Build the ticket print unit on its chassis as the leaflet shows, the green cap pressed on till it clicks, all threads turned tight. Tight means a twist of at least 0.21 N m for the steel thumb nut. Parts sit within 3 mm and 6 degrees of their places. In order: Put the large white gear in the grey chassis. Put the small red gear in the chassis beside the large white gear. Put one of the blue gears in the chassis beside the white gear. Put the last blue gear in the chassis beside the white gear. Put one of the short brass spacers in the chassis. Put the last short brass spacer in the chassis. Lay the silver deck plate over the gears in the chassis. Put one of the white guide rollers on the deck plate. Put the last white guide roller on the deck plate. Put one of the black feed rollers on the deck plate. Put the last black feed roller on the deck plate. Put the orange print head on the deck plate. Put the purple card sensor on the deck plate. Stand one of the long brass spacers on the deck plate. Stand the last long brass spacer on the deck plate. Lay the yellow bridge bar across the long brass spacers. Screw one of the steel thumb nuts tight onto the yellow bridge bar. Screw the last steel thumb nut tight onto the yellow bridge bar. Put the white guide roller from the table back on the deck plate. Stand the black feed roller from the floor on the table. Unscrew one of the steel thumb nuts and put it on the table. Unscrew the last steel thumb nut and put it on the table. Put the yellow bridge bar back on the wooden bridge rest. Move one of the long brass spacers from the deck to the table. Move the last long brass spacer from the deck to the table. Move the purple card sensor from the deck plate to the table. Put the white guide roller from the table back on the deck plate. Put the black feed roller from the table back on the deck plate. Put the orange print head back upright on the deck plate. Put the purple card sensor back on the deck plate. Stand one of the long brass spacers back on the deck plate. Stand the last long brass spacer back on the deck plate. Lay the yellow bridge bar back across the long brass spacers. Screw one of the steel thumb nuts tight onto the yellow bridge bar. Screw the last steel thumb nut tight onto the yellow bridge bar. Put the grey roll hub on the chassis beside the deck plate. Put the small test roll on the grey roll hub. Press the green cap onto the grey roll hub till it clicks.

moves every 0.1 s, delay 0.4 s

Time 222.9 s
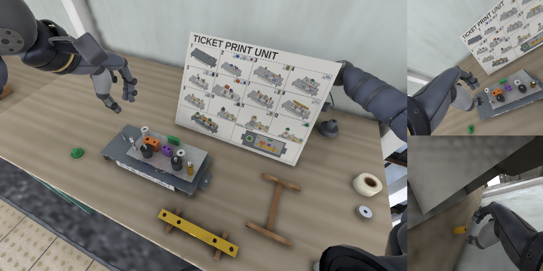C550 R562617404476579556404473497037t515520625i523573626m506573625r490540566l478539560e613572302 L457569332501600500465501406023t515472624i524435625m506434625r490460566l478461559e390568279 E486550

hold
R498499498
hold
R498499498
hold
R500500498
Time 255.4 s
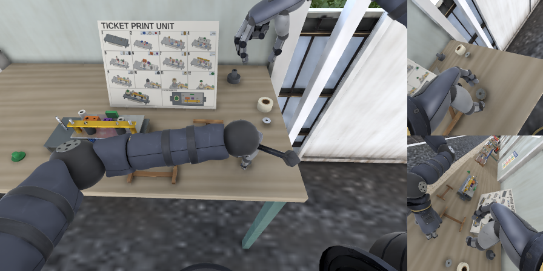C550 R531558362500600500401500510045t515517624i523576625m507576625r490541566l479539560e605540312 L532622333499600500455500410049t515485625i524422625m506421626r490459566l479461559e438581301 E486550

hold
L499500500
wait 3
L498507500t500495500i500505500m500505500
L497512500499499500500
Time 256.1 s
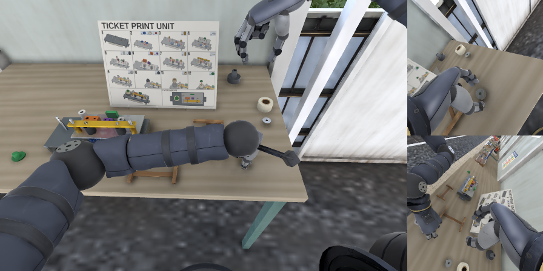C550 R531558362500600500401500510045t515517624i523576625m507576625r490541566l479539560e605540312 L532622333500600500456500410049t515485625i524422625m506421626r490459566l479461559e438581301 E486550

L497514500t500495500i500505500m500505500
L498513500t500495500i500506500m500505500
Lt500496500i500505500m500505500
Lt500495500i500506500m500506500
L499501501t500495500i500506500m500506500
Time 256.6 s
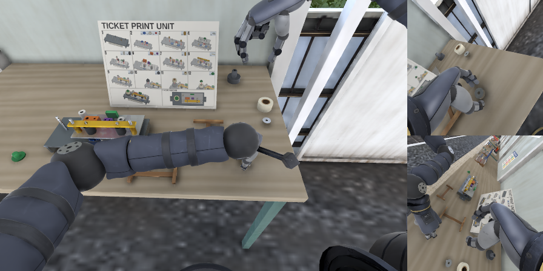C550 R531558362500600500401500510045t515517624i523576625m507576625r490541566l479539560e605540312 L532624333500600500456500410042t515482625i524425625m506425626r490459566l479461559e438582300 E486550

Lt500495500i500506500m500506500
Lt500495500i500506500m500506500
Lt500495499i499502499m500502499
Lt501488497i499504498m500504498r500500498l500499499
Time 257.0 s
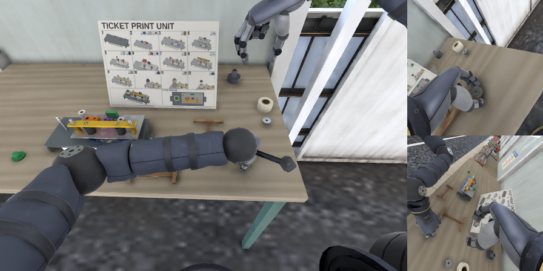C550 R531558362500600500401500510045t515517624i523576625m507576625r490541566l479539560e605540312 L532627333500600499456499410030t515476625i524432626m506431626r490459566l479461559e438584300 E486550

Lt501482494i498507497m500506496r500500497l501500497
Lt501482494i499509497m499508496l501500497
Lt501482495i498510498m499509497r500500497l501500497
L499499500t501483495r500500497
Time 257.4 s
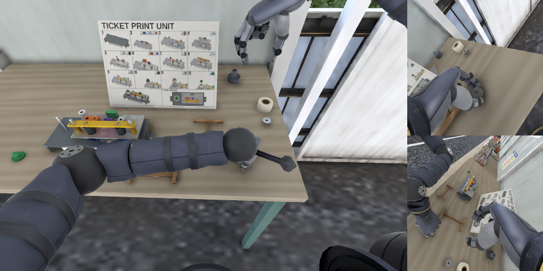C550 R531558362500600500401500510045t515517624i523576625m507576625r490541566l479539560e605540312 L532627333500600500456499410024t515475625i524436626m506436626r490459566l479461559e438584300 E486550

L498490501i498510497l500500498
L495480502r500500497l500500498
L483471503500499500500e492475509
L470465505500496500500r500499497l500499498e481465510
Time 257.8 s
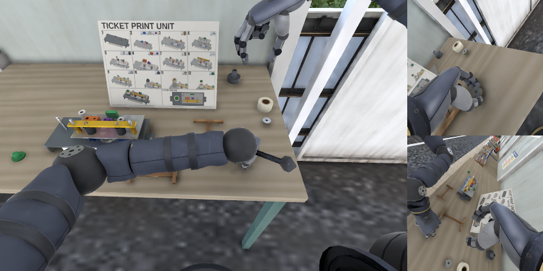C550 R531558362500600500401500510045t515517624i523576625m507576625r490541566l479539560e605540312 L532628333500600500456499410022t515472624i524435625m506435625r490459562l479461556e438584300 E486550

L457469508500492500500e473472505
L449478509500489500500e469485499
L445484510500486500500r499499499l500499499e467492495
L444487511499484500500e471491494
